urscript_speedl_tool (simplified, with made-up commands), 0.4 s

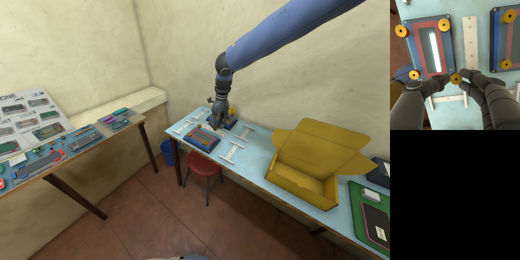R 133 477 602, 0 100 0, 74 0 67, 18, tips 0 -21 176, 15 19 178, -15 19 178. Base. Camera 581, 0 64 76, 100 0 0

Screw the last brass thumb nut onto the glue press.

speedl(in_tool([-0.001, -0.029, 0.003, 0.00, 0.01, -0.61]), a=5)
rq_move(250)
set_thumb([0.000, 0.000, 0.000])
set_index([0.000, 0.000, 0.000])
set_middle([0.000, 0.000, 0.000])
set_base([0.000, 0.000, 0.000])
